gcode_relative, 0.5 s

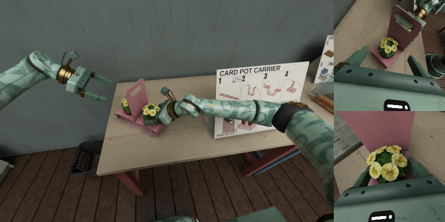R 554 -20 871, 46 67 -58, 82 -57 0, 97. L 636 156 978, -5 -82 -57, -100 6 0, 110. Base. Head -11 47. Camera 180 -16 1290, 67 -14 -73, -20 -98 0

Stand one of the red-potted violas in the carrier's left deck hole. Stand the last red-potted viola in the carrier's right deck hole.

T1 G91 G1 X0.5 Y0.1 Z0.1 A0.0 B0.0 C0.0 S110.0
T2 G91 G1 X-0.4 Y-0.3 Z0.8
